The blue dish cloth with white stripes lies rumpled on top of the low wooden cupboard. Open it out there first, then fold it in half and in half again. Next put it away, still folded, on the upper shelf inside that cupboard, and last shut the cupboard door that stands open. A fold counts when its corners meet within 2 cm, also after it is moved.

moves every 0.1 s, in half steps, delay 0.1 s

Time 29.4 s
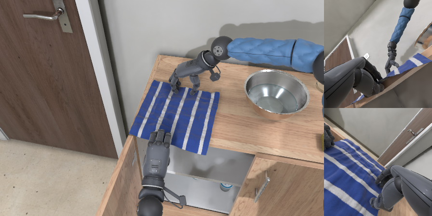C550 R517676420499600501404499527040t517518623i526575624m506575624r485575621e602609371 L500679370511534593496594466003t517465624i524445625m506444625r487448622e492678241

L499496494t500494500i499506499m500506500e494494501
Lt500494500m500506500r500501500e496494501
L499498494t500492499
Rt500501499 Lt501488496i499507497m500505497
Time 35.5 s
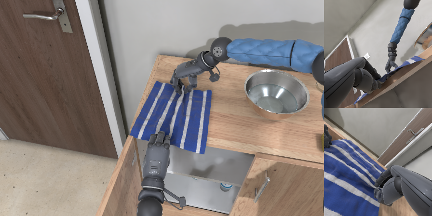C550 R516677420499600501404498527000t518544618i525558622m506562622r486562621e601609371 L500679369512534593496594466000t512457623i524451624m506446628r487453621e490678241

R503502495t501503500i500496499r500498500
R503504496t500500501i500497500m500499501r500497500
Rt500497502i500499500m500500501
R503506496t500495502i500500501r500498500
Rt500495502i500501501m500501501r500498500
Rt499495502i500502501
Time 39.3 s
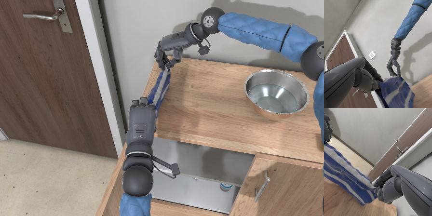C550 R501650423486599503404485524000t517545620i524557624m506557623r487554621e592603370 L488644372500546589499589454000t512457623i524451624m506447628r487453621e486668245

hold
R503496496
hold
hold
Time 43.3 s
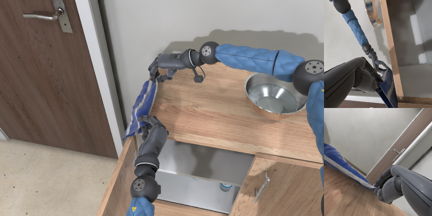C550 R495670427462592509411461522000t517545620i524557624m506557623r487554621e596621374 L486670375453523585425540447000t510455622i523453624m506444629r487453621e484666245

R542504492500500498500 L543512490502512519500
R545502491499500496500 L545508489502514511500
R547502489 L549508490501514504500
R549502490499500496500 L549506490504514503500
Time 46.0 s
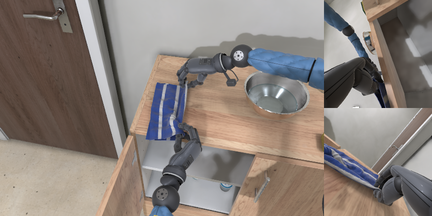C550 R519674424467594508409466523010t517536622i525562624m506564624r486561621e618625370 L512675372473514595410531470000t512459622i524447623m506438626r486441622e487672244

R503496496t500492501i500504500m500503500 L508496500t504511501i501489500m500498498r500495499
R503498495500498500500t500499500 L508496500t500502501i500498501
R503496495t500501500 L507496497t498498500m500501500
R504492499500500498500 L506496491i500503500
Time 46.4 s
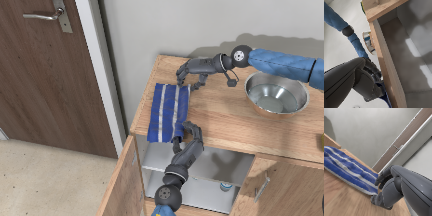C550 R520674424467594508409466522027t517525623i525568624m506568624r486568621e618625370 L514675372473514595410531470024t518474624i525433625m506434624r486435621e488672244

R504488503501500496500 L503496484
R503480507499500494500 L497498473t500499500
R501474513498500491500t500497500i500503500m500503500r500504500 L492498462
R496474518499502487500t500491500i501508500m500508500r499509500 L491492453500500492500
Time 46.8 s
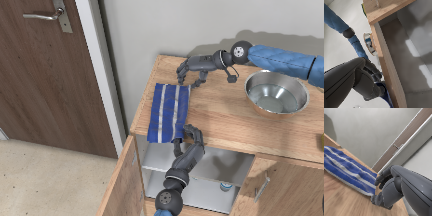C550 R520671426470595507408469523027t517525624i525569624m506569624r486568621e617624371 L514675368473514595410531470021t517472623i525435624m506434624r486434621e486672242

R491478525497504487500 L490490449497498483500
R483482531495506485500t500494500 L489488443495498476500
R479484532495508483500 L489486443495498473500
R480486527499508485500 L492486451497496475500e477510465
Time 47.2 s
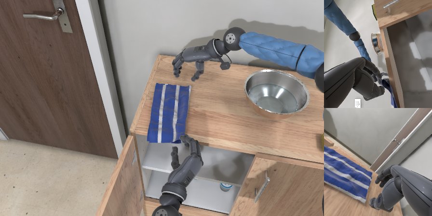C550 R518668432481598505406480526043t517517624i526576624m506576624r485577621e607618372 L511674357474521594415542468021t517472623i525435624m506434624r486434621e478675233

R486488518500506492500 L495490464498498481500e485506474
R494492507499504496500 L498492481498500489500e494504489
R498494500 Le500504498
hold
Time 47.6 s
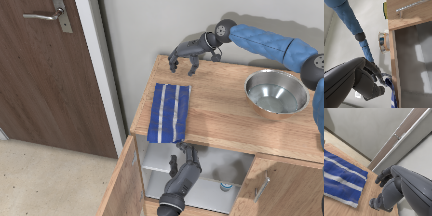C550 R515667436487599504406487530043t517517624i526576624m506576624r485577621e597615373 L510673351476526594422552465021t517472623i525435624m506434624r486434621e474677226

hold
R503498474499496494500
R504502450497494485500
R505506427494492478500
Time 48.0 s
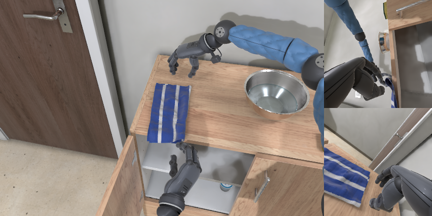C550 R516667431492600503404492528043t517517624i526576624m506576624r485577621e598613372 L510673351476525594421551465021t517472623i525435624m506434624r486434621e474677226

R507510418493492476500
R510516433496494481500
R513520458498496489500
R517518479497498495500
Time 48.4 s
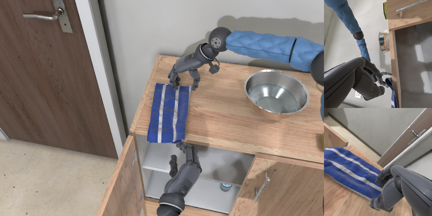C550 R518672418506600499403506524043t517517624i526576624m506576624r485577621e602610371 L510673351476525594421551466021t517472623i525435624m506434624r486434621e474677226

R518512491
R518506493
R520498494
R520496494
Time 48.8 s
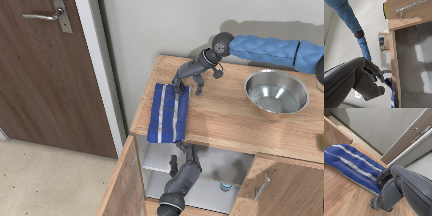C550 R522674417507600498403507523043t517517624i526576624m506576624r485577621e605611371 L510673351476525594421551466021t517472623i525435624m506434624r486434621e474677226

R520496494
R522496494
R520496494
R516496493
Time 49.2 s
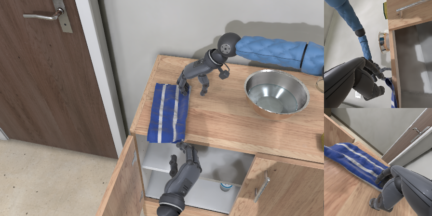C550 R525674416507600498403507523043t517517624i526576624m506576624r485577621e609613371 L510673351476525594421551466021t517472623i525435624m506434624r486434621e474677226

R511496494
R507496495
hold
hold
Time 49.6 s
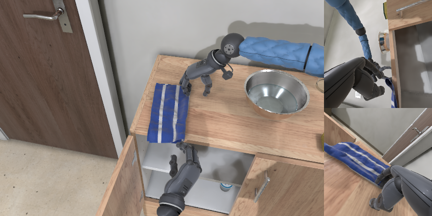C550 R527674416507600498403507523043t517517624i526576624m506576624r485577621e611614370 L510673351476525594421551466021t517472623i525435624m506434624r486434621e474677226

R494494499
R487494501
R479494502
R475494503
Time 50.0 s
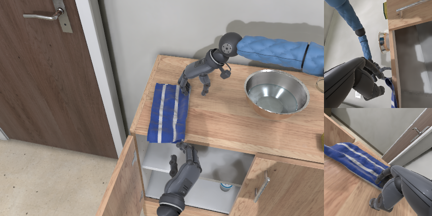C550 R525674416507600498403507523043t517517624i526576624m506576624r485577621e610613371 L510673351476525594421551465021t517472623i525435624m506434624r486434621e474677226

R479498502
R490502500
R498502498
R505500497
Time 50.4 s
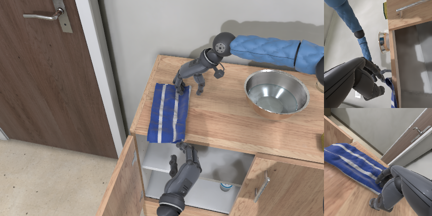C550 R521674417507600498403507523043t517517624i526576624m506576624r485577621e605611371 L510673351476525594421551465021t517472623i525435624m506434624r486434621e474677226

R511498496
R513496497
R513496497
R513496497
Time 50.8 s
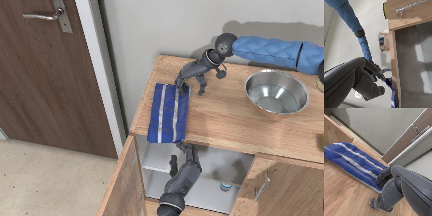C550 R523675417507600498403507523043t517517624i526576624m506576624r485577621e606612371 L510673351476525594421551466021t517472623i525435624m506434624r486434621e474677226

R511496496
R509496496
hold
hold
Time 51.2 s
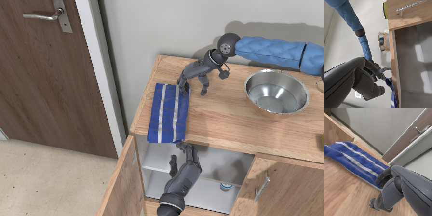C550 R525675417507600498403507523043t517517624i526576624m506576624r485577621e608613371 L510673351476525594421551466021t517472623i525435624m506434624r486434621e474677226

hold
R496496497
R493496496
R487494495502502498500
R487496495
